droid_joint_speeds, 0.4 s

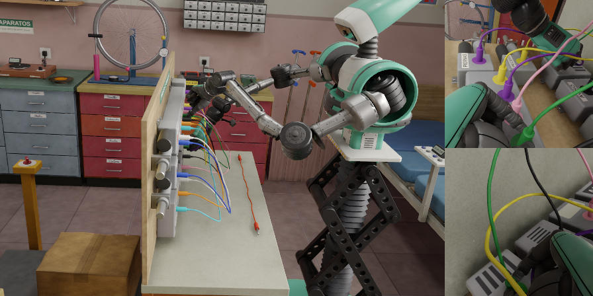R joints 64 51 -84 86 61 -38 -71, 594 -255 926, 69 -37 -63, 1 87 -50, 3, tips 17 34 124, 16 60 125, 6 43 68, -10 41 60, -21 40 55. L joints 58 11 -45 84 49 -64 -56, 596 -62 1127, 65 0 -76, 2 100 1, 4, tips 18 -33 124, 17 -60 127, 7 -45 63, -10 -43 56, -22 -42 51. Torso joints 375. Base. Camera 562 1454 1590, -6 -93 -36, -100 4 6

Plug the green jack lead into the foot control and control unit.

[-0.04, 0.28, 0.03, 0.62, -0.34, -0.18, 0.45, 0.85, -0.002, -0.011, 0.002, -0.001, 0.015, 0.000, 0.000, 0.001, 0.010, 0.000, -0.002, 0.006, -0.001, 0.000, 0.002, -0.07, 0.18, -0.06, 0.58, -0.17, -0.22, 0.47, 0.85, -0.004, 0.017, 0.001, -0.005, -0.025, -0.003, 0.000, 0.005, 0.007, 0.000, 0.004, 0.008, -0.001, 0.003, 0.008, 0.002, 0.001, 0.000, 0.001]
